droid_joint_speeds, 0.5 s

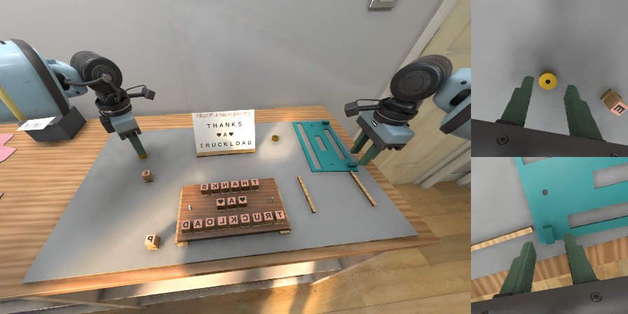R joints 127 56 -91 95 93 -93 -52, 545 -343 883, 0 1 -100, 100 1 0, 34. L joints 139 43 -111 85 -77 82 -15, 586 285 877, -1 0 -100, -81 -58 1, 37. Torso joints 325. Base. Head 0 47. Camera 220 0 1225, 68 0 -73, 0 -100 0

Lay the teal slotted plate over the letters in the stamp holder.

[-0.04, 0.01, -0.01, 0.01, -0.03, 0.04, 0.00, 0.69, 0.00, 0.00, 0.00, 0.00, 0.00, 0.00, 0.00, 0.66, 0.000, 0.000, 0.000, 0.000, 0.00, 0.00]
